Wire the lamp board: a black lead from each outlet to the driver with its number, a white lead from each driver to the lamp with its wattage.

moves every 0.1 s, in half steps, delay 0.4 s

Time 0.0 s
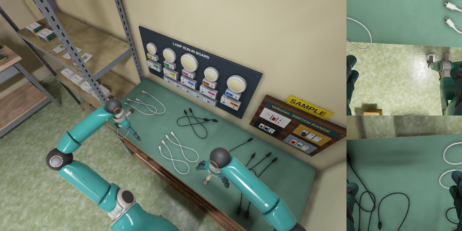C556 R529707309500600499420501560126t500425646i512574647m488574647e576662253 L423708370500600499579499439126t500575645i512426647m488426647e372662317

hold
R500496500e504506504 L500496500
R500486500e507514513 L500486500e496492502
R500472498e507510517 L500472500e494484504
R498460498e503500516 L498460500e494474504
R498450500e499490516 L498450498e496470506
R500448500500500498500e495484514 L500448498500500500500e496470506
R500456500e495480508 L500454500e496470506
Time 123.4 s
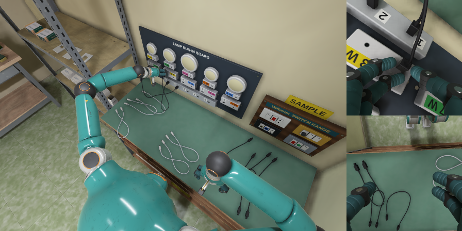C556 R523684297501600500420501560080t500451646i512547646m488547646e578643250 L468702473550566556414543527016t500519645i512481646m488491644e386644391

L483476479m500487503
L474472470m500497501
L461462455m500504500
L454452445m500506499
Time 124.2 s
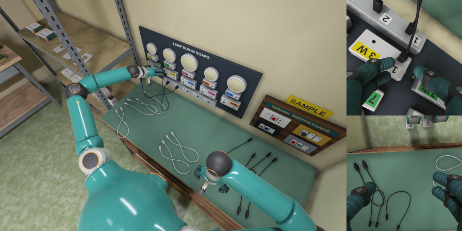C556 R523684297500600500420500560080t500451646i512547646m488547646e578643250 L461693464550566556414543527028t500522646i512479646m488475648e372641384

hold
hold
R513506517504508496500t500504500i500495500m500495500 L483500479498502502500t500504500i500496500m500497500
R525514538509514493500t500512500i500488500m500488500 L463500455496506504500t500512500i500487500m500488500
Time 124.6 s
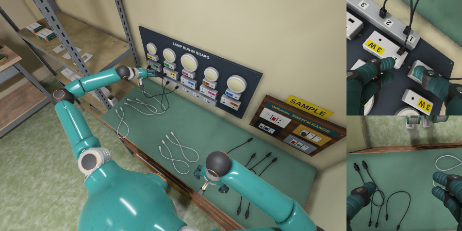C556 R523684297500600500420500560080t500451646i512547646m488547646e578643250 L454687457550566556414543527026t500522646i512479646m488478647e364642379

R538522555513520489500i500488500m500488500 L448500438493512510500t500517500i500483500m500484500
R550530566515522487500t500509499i500488500m500488500 L441500430491518515500t500513500
R557534572515524487500t500511499i500488500m500488500e503516516 L441500426489524519500
R559536572515524487500t500512500i500488500m500488500 L447500424486528523500e458522465
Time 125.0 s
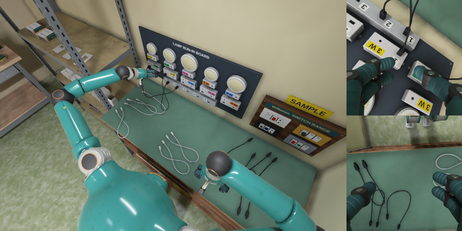C556 R525685300502600502422501563075t500453646i512545646m488545646e579644251 L451687454550567555414542528030t500524646i512477647m488477647e360643376

R561538572515522487500t500511500i500489500m500489500 L457502421486530523500
R561542570515522487500t500505500i500495500m500495500 L465504419489530521500m500499500
R564542568517522485500t500505500i500496500m500496500 L474504414491530521500
R564544566519520485500t500503499 L482504409491530521500
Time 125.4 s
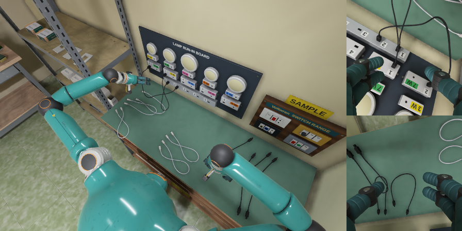C556 R536692314512599511434500575046t500467645i512530647m488530647e580648255 L438687438549576543414533538059t500539646i512463646m488463647e349647367

R564544564519520487500t500509497i500493498m500493498 L492506405491530519500
R564546562521520487500t500502500i500498500m500498500 L500506408491532515500e492512493
R564548560521520485500t500506499i500495499m500495499 L505506424493528514500
R566550561521520483500t500497502i500502501m500502501e501530516 L506504444495522512500
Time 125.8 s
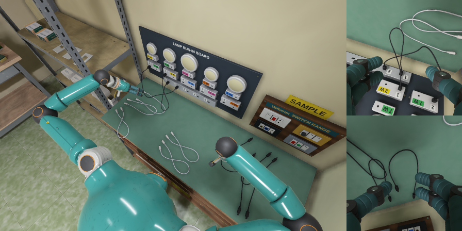C556 R550701330524595519447497585030t500476645i512522647m488522647e580654260 L431687419543586527420523555060t500539646i512462646m488462647e344651362

R566552559523520484500e499532520 L504504470495514508500
R566554557523518484500i500503501m500503501
R564556556523516482500
R564556554525516480500
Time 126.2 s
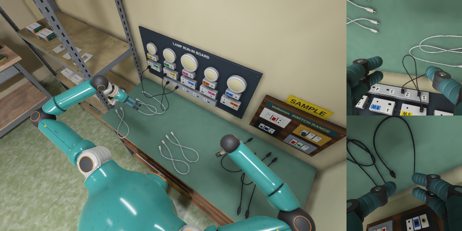C556 R564711344537589527460488591019t500481644i512518646m488518646e580661264 L430689401537592514431517570060t500539646i512462646m488462647e343652361

R563558550525516480500
R559558548523516480500
R547552543519512481500
R536542535513508485500
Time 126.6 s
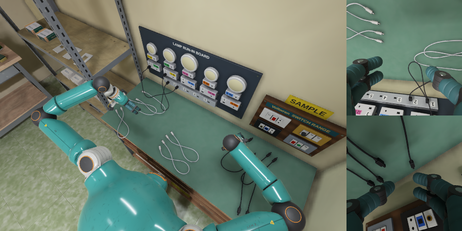C556 R579722357552578535471477593025t500478646i512520647m488520647e580671269 L431689398535593511434517573060t500539646i512462646m488462647e343652362

R519522519509504493500e491514517
R506506506
hold
hold
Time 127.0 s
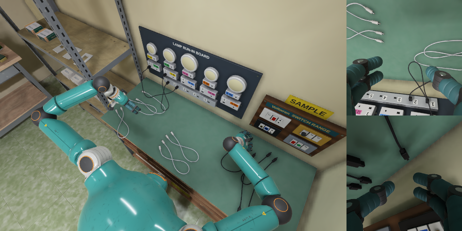C556 R591734367566564540477466591026t500478646i512520647m488520647e576681275 L431689398535593511433517573060t500539646i512462646m488462647e343652362

R507518511
R517534519500498500500t500503500i500497500m500497500
R519544519498496500500t500505499i500496499m500496499
R517542517t500503500i500497500m500497500
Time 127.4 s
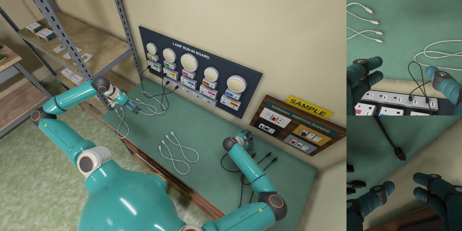C556 R593736369567561541477464591026t500478646i512520647m488520647e576681275 L431689398535593511433517573060t500539646i512462646m488462647e343652362

R511536513500498500500t500504499i500497499m500497499
R506528506t500509497i500493498m500493498
R502520502t500502500i500498500m500498500
R500516500t500498501i500501501m500501501
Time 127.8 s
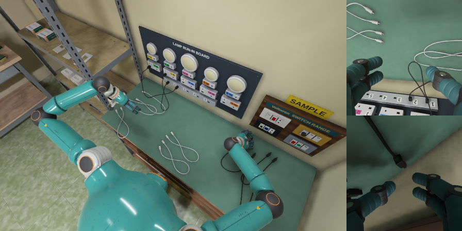C556 R596743372567562542476465591020t500481645i512518646m488518646e574686278 L431689398535593511433517573060t500539646i512462646m488462647e343652362

hold
R500504500
hold
Ri500501500m500501500
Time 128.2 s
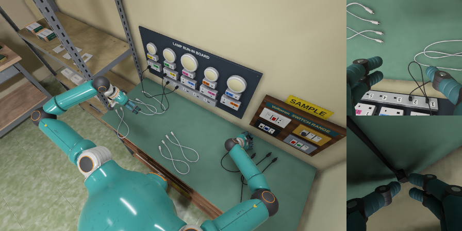C556 R597749374566562542475465590011t500486644i512514646m488514646e573689279 L431689398535593511433517573060t500539646i512462646m488462647e343652362

hold
Rt500498501
Rt500501500i500498500m500498500
R498502498t500505498i500495498m500495498
Rt500510496i500492497m500492497
Rt500514494i500489496m500489496
Rt500510496
Rt500505498i500492497m500497499
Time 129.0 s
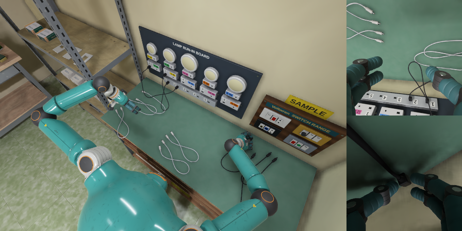C556 R597749374567562542475465590015t500484645i512516647m488516646e573689279 L431689398536593511433517573060t500539646i512462646m488462647e343652362

Rt500505498i500489496m500499500
hold
Rt500506498m500499500
Ri500489496
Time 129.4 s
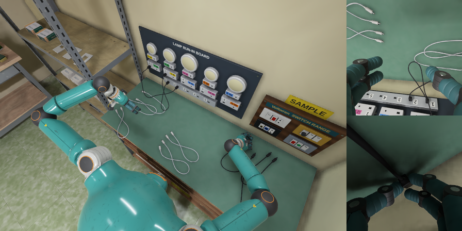C556 R597750373566562542475465590002t500491643i512514646m488506643e573689279 L431689398535593511433517573060t500539646i512462646m488462647e343652362

Rt500507497m500498500
Rt500508497i500488496
hold
R498496498t500512495i500484494m500495498
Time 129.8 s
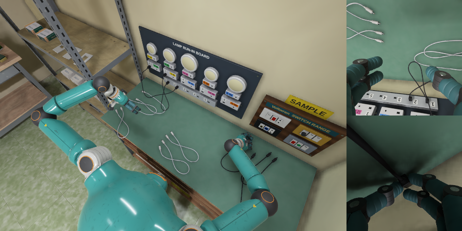C556 R597750373566562542475465590002t500490643i512513646m488505643e573689279 L431689398536593511433517573060t500539646i512462646m488462647e343652362

R495488492t500513494i500483493m500494497
R495476486500496502500t500514493i500481492m500494497
R497464480502494506500m500495498
R504452472503490514500t500514493i500480491e527454452
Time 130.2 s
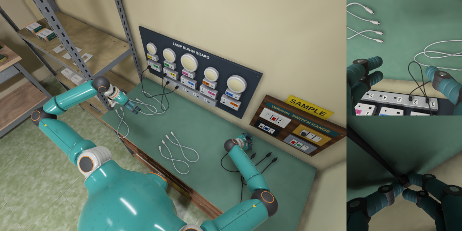C556 R597750373566562542475465590001t500490643i512513646m488504643e573689279 L431689398536593511433517573060t500539646i512462646m488462647e343652362

R510440467502482522500
R514430465502478526500t500515493i500479491m500496498
R514428467502476526500
R516428473504474526500
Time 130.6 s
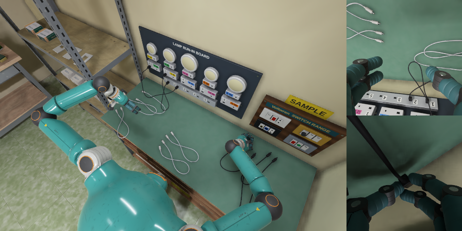C556 R596743370563564545474463589000t500491643i512513646m488500642e577683272 L431689398536593511433517573060t500539646i512462646m488462647e343652362

R516432477504474526500i500478490m500495498
R511436481506474526500
R507440486508472525500
R503444492508472523500
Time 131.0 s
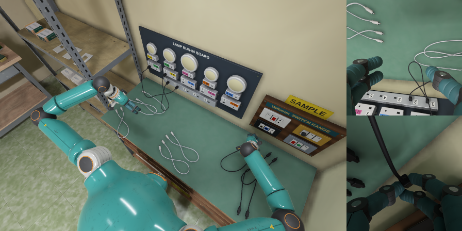C556 R599728362541573555466456583000t500492643i512513647m488500642e582670255 L431689398536593511434517573060t500539646i512462646m488462647e343651362

R496448496510472523500
R488452501514474525500
R479456509516474523500
R469464518519476521500
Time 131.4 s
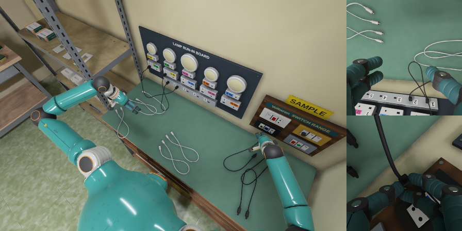C556 R600714359515575565460445573000t500492644i512513647m488499642e583664246 L431689398536593511433517573060t500539646i512462646m488462647e343651362

R458470525521480521500
R446478532522484524500e501526510
R433488540524488524500e499532510
R425498547526492524500e499542514
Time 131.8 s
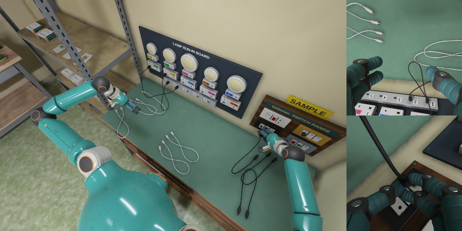C556 R596704360489567573458430558000t500492644i512513647m488499642e583667245 L431689398536593511433517573060t500539646i512462646m488462647e343651362

R418500553526498524500
R412514556524504524500i500477489
R412512556525508522500
R412522556521508521500e490540533
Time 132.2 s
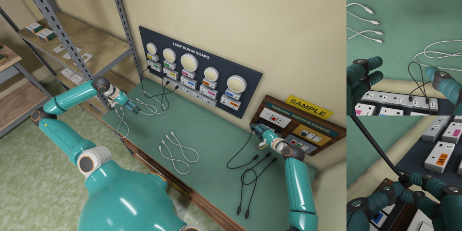C556 R583699368471550582466415540000t500492644i512513647m488499642e583673248 L431689398536593511433517573060t500539646i512462646m488462647e343652362

R414524556518510523500e489530543
R416524556516512523500
R416528556514514523500
R414526556514514523500
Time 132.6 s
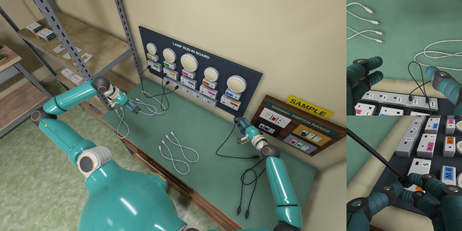C556 R564701381467528590483404524000t500492644i512513647m488499642e581684254 L431689398536593511433517573060t500539646i512462646m488462647e343652362

R416530556512516523500e473512578
R418532557510516525500e461532580
R418534557510516525500
R420534557508516527500
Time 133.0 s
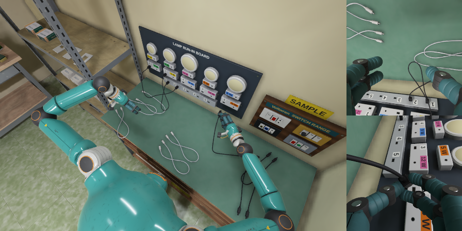C556 R545706393472512595503401513000t500492644i512513647m488499642e578686268 L431689398535593511433517573060t500539646i512462646m488462647e343652362

R418536559506518526500
R422532559506518528500
R426534557506518530500t500518491i500481492
R442528550504516528500
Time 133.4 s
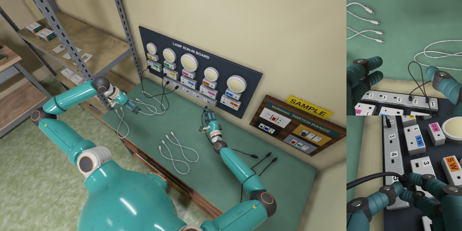C556 R527713406482499598522403504000t500492644i512513647m488499642e567696285 L431689398535593511433517573060t500539646i512462646m488462647e343652362

R459520541502512524500
R478512527503508514500
R491506511502504506500
hold
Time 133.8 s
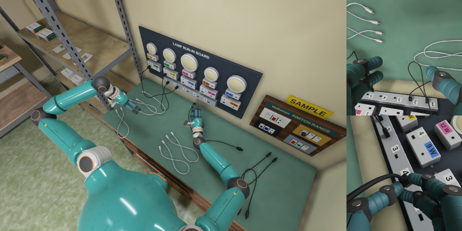C556 R510720419496493600544410495000t500492643i512514647m488499642e548710299 L431689398535593511433517573060t500539646i512462646m488462647e343652362

Ri500479491m500494497
hold
hold
hold
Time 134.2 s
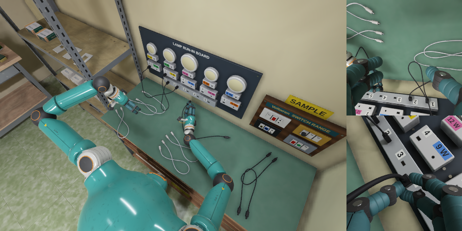C556 R506722424502491600552415491000t500493643i512514647m488500642e542712302 L431689398535593511433517573060t500539646i512462646m488462647e343652362

R487498521504500500500
R473496544506502500500
R468496556506504500500
R474498556506504500500
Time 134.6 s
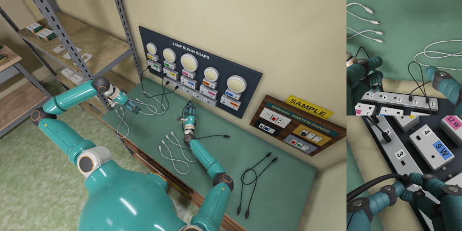C556 R506722424502491600551415491000t500493643i512514647m488499642e542712302 L431689398536593511433517573060t500539646i512462646m488462647e343652362

R485500547506502502500
R495498538504502502500
R502500526502502500500
R505500518
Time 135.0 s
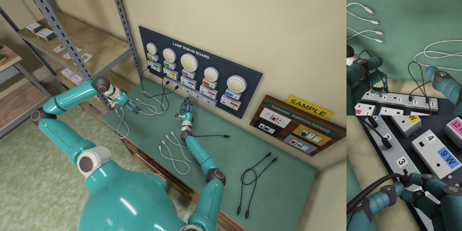C556 R501721433503487599551415487000t500493643i512514647m488499642e527711310 L431689398535593511433517573060t500539646i512462646m488462647e343652362

hold
hold
hold
hold
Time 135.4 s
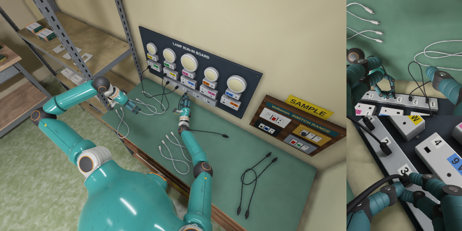C556 R500721441505484599552416484000t500493643i512514647m488499642e517707315 L431689398535593511433517573060t500539646i512462646m488462647e343652362

hold
R502500502500500496500
R504500504498500494500
R506498506498500496500
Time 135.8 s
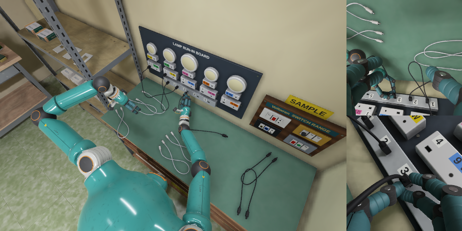C556 R501721442505484599552416484000t500493643i512514647m488499642e517707315 L431689398535593511433517573060t500539646i512462646m488462647e343652362

R509498509
R507500509
R505500508
R508500507
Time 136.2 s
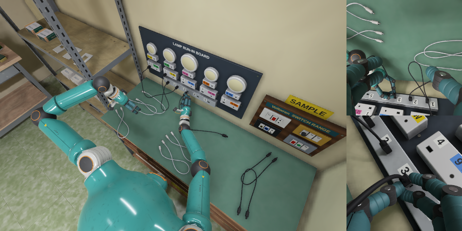C556 R501721442504484599549414484000t500493643i512514647m488499642e516706316 L431689398536593511433517573060t500539646i512462646m488462647e343652362

R512500507
hold
hold
hold
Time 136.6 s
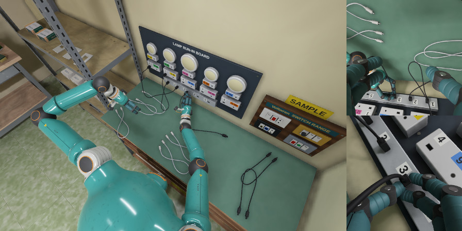C556 R502721444504484599549414484000t500493643i512514647m488499642e514705317 L431689398536593511433517573060t500539646i512462646m488462647e343652362

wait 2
R506502504e494508498
Re492512495
hold
Re492508495
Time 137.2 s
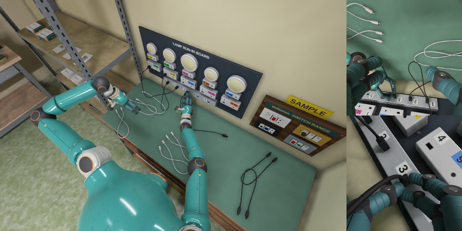C556 R503721444504484599549414484000t500493643i512514647m488499642e513704317 L431689398536593511433517573060t500539646i512462646m488462647e343652362

R508502503
R510504505
R512502507
R513502509498502500500
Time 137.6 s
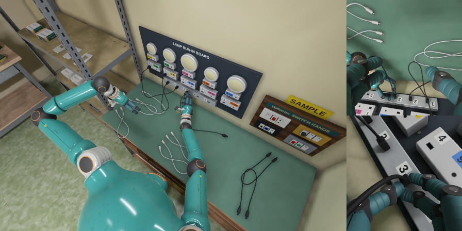C556 R503721444504484599549414484000t500493643i512514647m488499642e512707317 L431689398536593511433517573060t500539646i512462646m488462647e343652362

R517502509
R519502509e477482510
R521500509e473478510
R523500510e485482509
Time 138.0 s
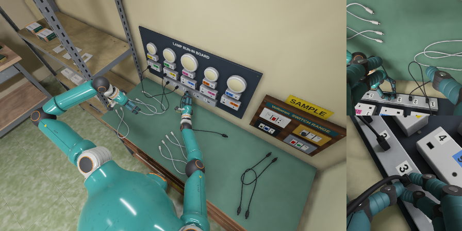C556 R503721445504484599549414484000t500493643i512514647m488499642e510706317 L431689398536593511433517573060t500539646i512462646m488462647e343652362

R522500507 L502502502500500500500
R522500505
hold
hold
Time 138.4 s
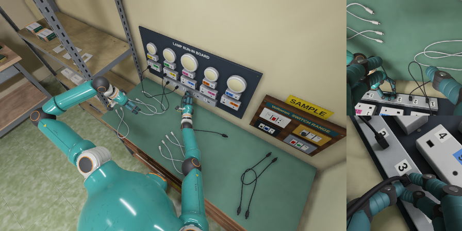C556 R504721446503484599549414484000t500493643i512514647m488499642e506703319 L430689398536593511433517573060t500539646i512462646m488462647e343652362

hold
hold
R510504503
R498502498t500513493i500484494m500496498
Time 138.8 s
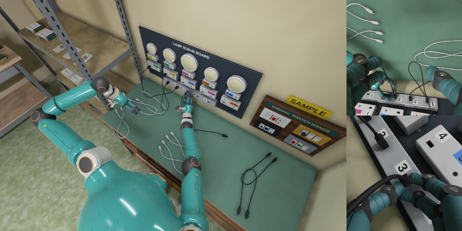C556 R504721446503484599549414484000t500493643i512514647m488499642e506703319 L430689398536593511433517573060t500539646i512462646m488462647e343652362

Rt500504498i500494498m500499499
R500500498t500499500i500500499m500501500
Rt500498500i500501499m500502500
Rt500497500i500502500m500503500
Rt500496500i500503500m500504500
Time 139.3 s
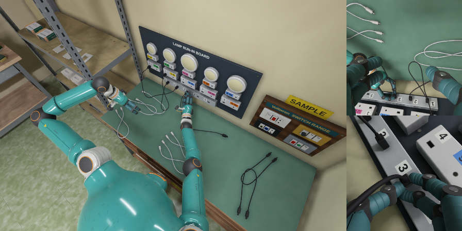C556 R504721445504484599549414484000t500493643i512515647m488500642e509706317 L431689398536593511434517573060t500539646i512462646m488462647e343652362

Rt500492501i500504500m500511503
Ri500503499m500512503
Rt500495501i500500499m500511503
Ri500498500m500507502
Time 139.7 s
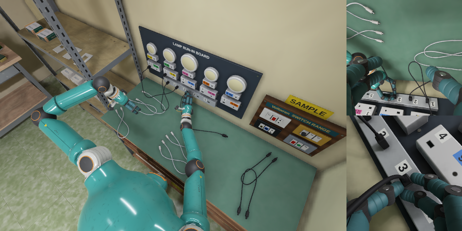C556 R504721445505485599549414484003t500490644i512517647m488502642e510707317 L431689398536593511433517573060t500539646i512462646m488462647e343652362

Rt500495501i500501500m500508502
R498502494i500502500m500507502
R497500484m500508502
R498492476m500504500
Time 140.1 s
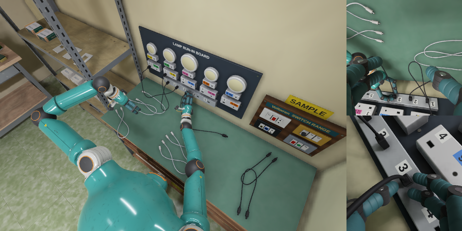C556 R504721445505485599549414484017t500483645i512519647m488514645e510707317 L431689398536593511433517573060t500539646i512462646m488462647e343652362

R496482472500498500500m500501500
R490468467
R488454465m500499500
R488438465
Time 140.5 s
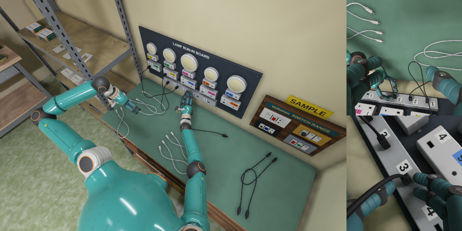C556 R503721443505485599549414484026t500478645i512521647m488521647e515713312 L431689398536593511433517573060t500539646i512462646m488462647e343652362

R488428465502500498500
R488436471
R489454479
R493474489
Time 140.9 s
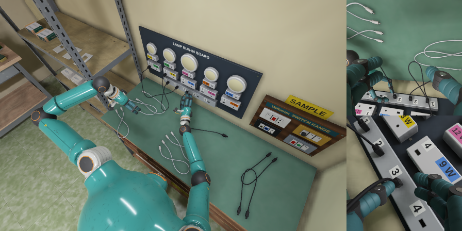C556 R502713436504485599550415485026t500478646i512521647m488521647e518723304 L431689398536593511434517573060t500539646i512462646m488462647e343652362

hold
hold
hold
hold
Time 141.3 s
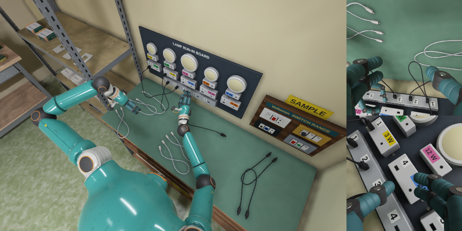C556 R499700430504484599549414485026t500478646i512521647m488521647e524722303 L431689398536593511433517573060t500539646i512462646m488462647e343652362

hold
B500501500
B499506500
B499513500
